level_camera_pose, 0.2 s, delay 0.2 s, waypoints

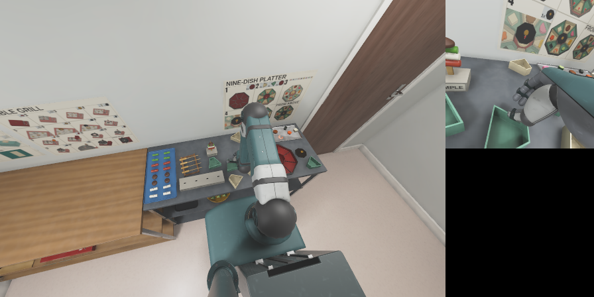R 78 918 538, -36 91 22, 39 -7 92, 17, tips 15 31 124, 21 63 125, 4 63 125. Base. Camera 985, 0 83 56, 100 0 0
R519730385464591522539493592017t500500500i500500500m500500500 B500500500

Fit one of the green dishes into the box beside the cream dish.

R517731384463590522539493592017
